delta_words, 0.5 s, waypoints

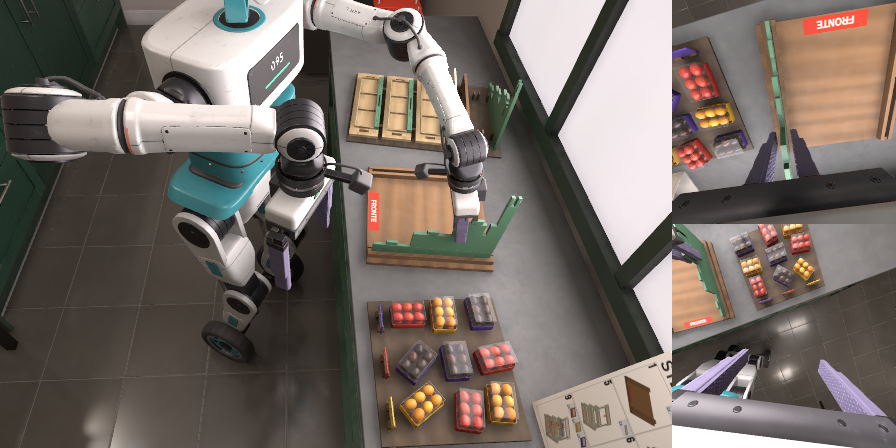R -29 664 459, 0 100 0, -43 0 -90, 128. L 315 876 663, 18 98 -1, 5 0 100, 25. Base. Camera 1816, 3 79 61, 100 -4 0

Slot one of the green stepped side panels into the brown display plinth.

R down 1 L left 1 up 27 close 1 B500500500
